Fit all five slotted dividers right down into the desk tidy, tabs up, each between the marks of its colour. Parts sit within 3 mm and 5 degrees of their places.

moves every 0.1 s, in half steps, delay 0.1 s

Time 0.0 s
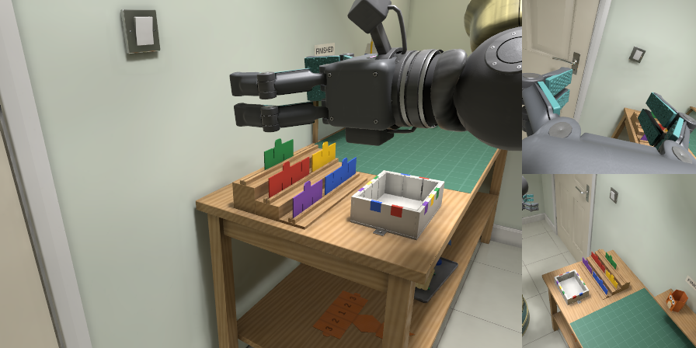C520 R502515360425506566566496575112e591435402

hold
R495502511504498495500
R490504528510496487500
R486504548520492474500
R482506564532488459500e558450485
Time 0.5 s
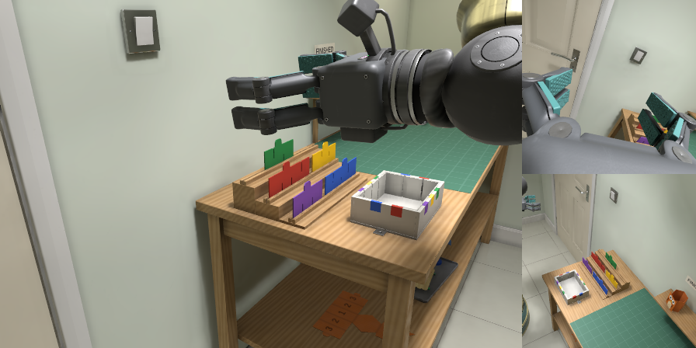C520 R499516366424509565563483576112e595431402

R478508580538482451500e569444481
R475510591539478447500e574448488
R477512603537474446500e577454493
R480516606536470445500e573460491
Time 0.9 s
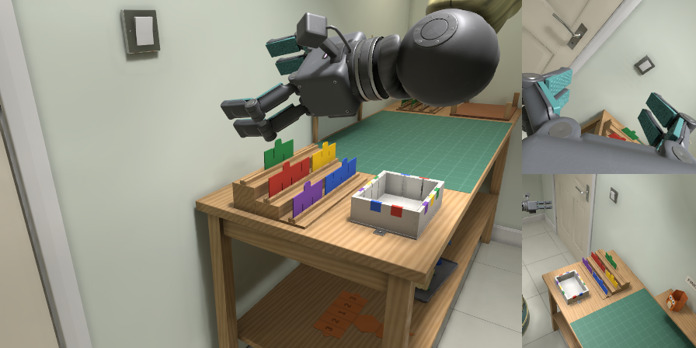C520 R493519389420522555531436571112e610421398

R485516604534466449500e563466489
R487516605533462451500e552472489
R490516606535460452500e541480491
R494518608536458454500e530488495
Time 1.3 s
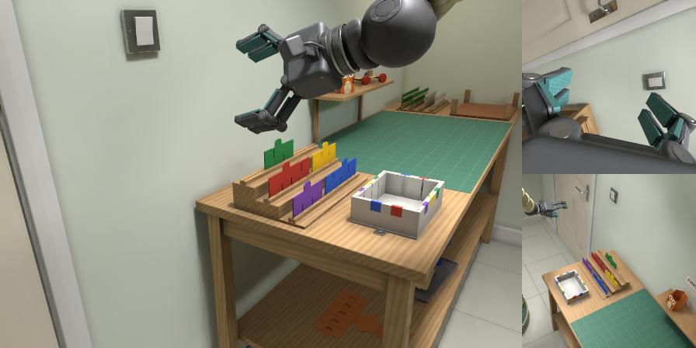C520 R491523412417539540485416551112e621415396

R501520607539456458500e522498505
R506522604540456460500e515506517
R508524605542456461500
R511524604545454465492
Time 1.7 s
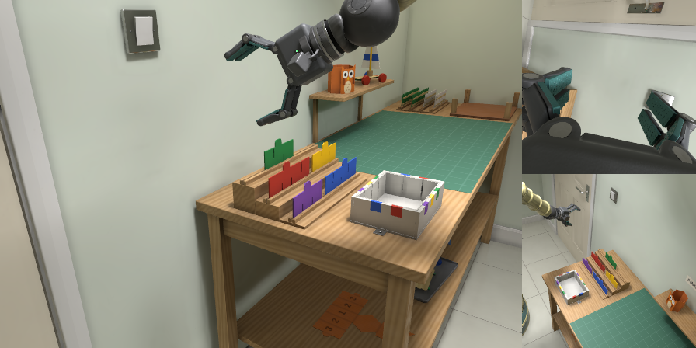C520 R492528435420553527447416511112e625416400

R516526602550454469500
R522528604555456471485
R525528601558458474500
R526528600562458476491
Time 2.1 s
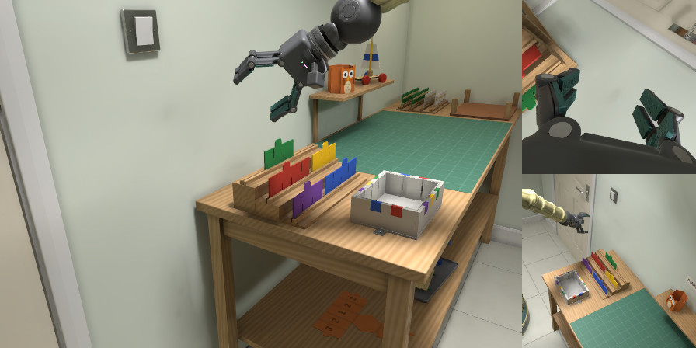C520 R496533456423559525436432464095e628424411

R533530598564458477500
R537532598566460476491
R541534595567460474500
R542536591566460471491
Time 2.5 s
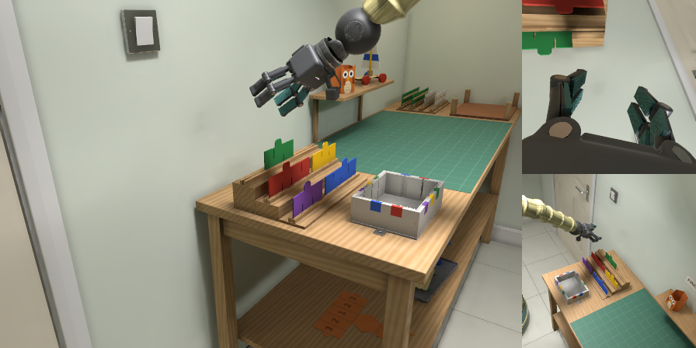C520 R504540477426560531446474420079e630430418

R548538587560458464500
R553542585554454453491
R551540575543458449500
R547538563530460450500e570580572
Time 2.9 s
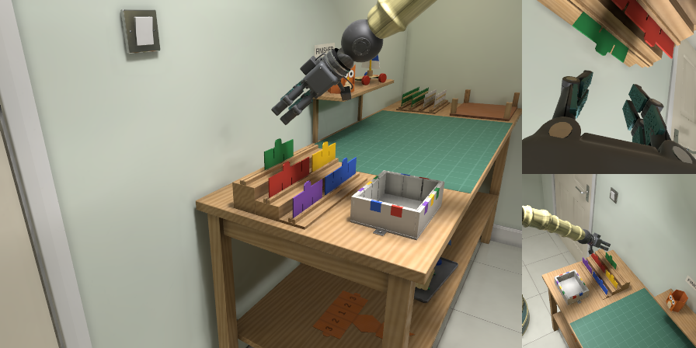C520 R516550498439572533481528406062e638441430

R544534551521462450492e560582564
R545534549516458450500e543584557
R547538548511452448500
R549542544505450446491
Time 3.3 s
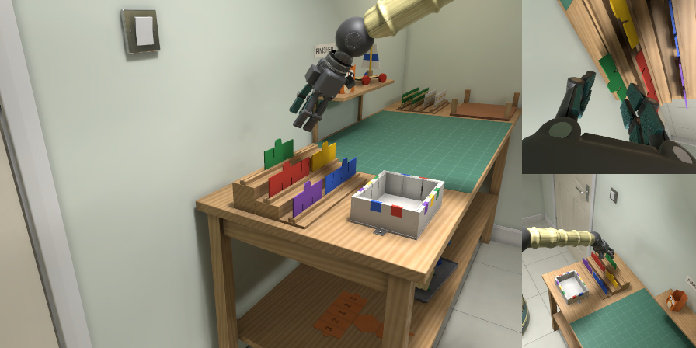C520 R527559509461589525526536411051e648460443

R549544540499444445500
R545540532493440449500
R541538526489442454500
R535534519486452462500
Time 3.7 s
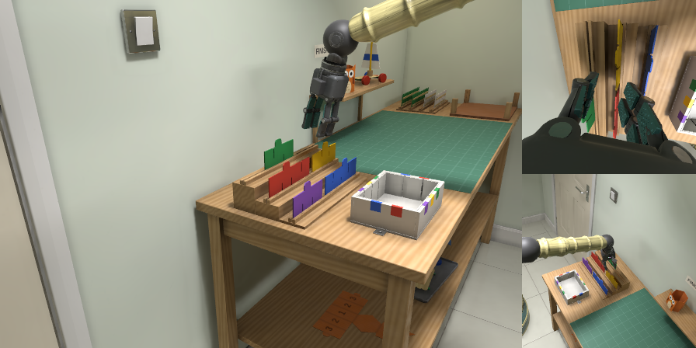C520 R536567516485598510567518428045e641474448

R526528511486466470500
R515520506491480481500
R508514501496490490500e483522504
R502510501e495512502
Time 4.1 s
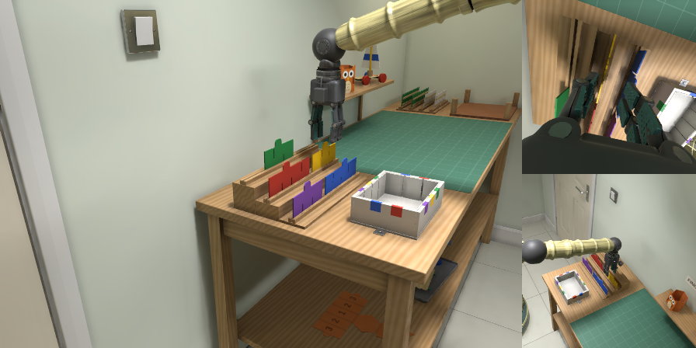C520 R541572518500600500580500441045e634481450

R500506500
hold
hold
hold
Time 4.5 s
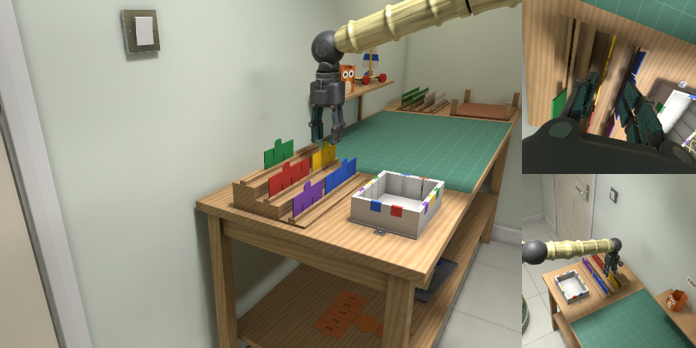C520 R541572518500600501580500441045e634481450

R492504503500500500484
R482510506
R482518508
R486522507500500500486
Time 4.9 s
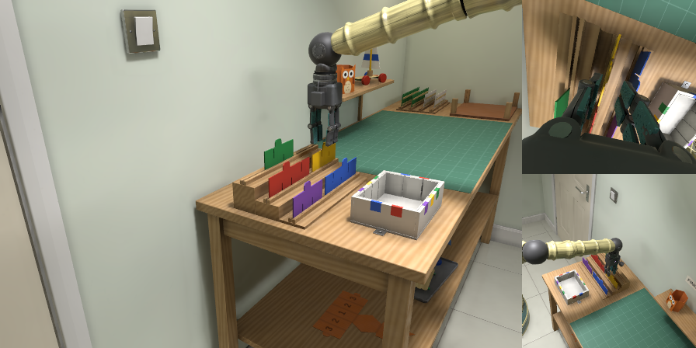C520 R538575519500600500580500441029e630484450

R495530502
R498536499
R498528499
R498514499502500501480
